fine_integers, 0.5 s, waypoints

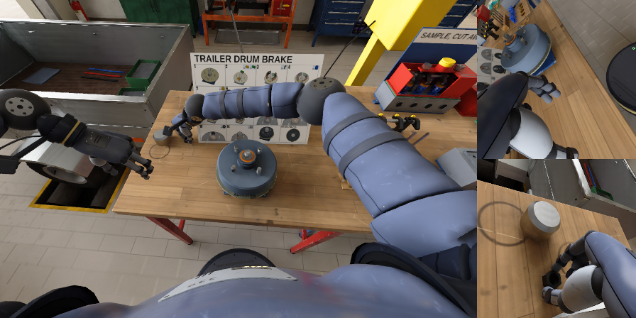R 592 135 875, 0 0 -100, 73 68 0, 12, tips 15 28 125, 16 67 126, 6 44 74, -10 40 66, -21 39 60. L 390 250 987, 0 0 -100, 17 99 0, 75, tips 15 -2 124, 24 -92 125, 6 -92 125, -10 -40 66, -21 -39 60. Base. Head -7 56. Camera 121 -9 1400, 55 -7 -83, -13 -99 0
59230,13514,87533,-12566,-28770,3,1209,1506,2801,12501,1551,6665,12575,641,4355,7435,-975,4003,6621,-2149,3897,5990,38962,24957,98733,2671,31293,-6,7523,1487,-159,12436,2392,-9177,12528,644,-9188,12536,-991,-3979,6594,-2149,-3869,5967,0,0,0,-1261,9784

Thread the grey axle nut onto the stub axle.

59196,13456,87448,-12571,-28779,3,0,1787,5718,11354,1974,3820,11466,642,4355,7185,-975,4003,6371,-2049,3897,5690,38944,24938,98743,2674,31293,-8,7497,1482,-125,12389,2403,-9193,12524,621,-9226,12526,-997,-3991,6548,-2113,-3915,5929,-8,0,0,-1246,9784
